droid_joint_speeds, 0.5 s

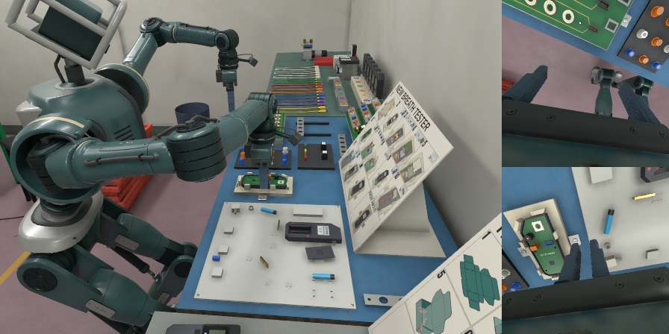R joints 103 24 -100 94 -79 84 -101, 463 -66 66, 1 0 -100, -18 -98 0, 16. L joints -26 117 34 112 114 -86 35, 387 343 146, 0 0 -100, 0 -100 0, 110. Torso joints 268. Base. Camera 404 -881 567, 3 87 -49, 100 -6 -5

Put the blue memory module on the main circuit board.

[0.11, 0.88, -0.08, 0.79, -0.08, 0.03, -0.09, 0.85, 0.00, 0.00, 0.00, 0.00, 0.00, 0.00, 0.00, 0.00, 0.002, 0.000, 0.000, 0.000]
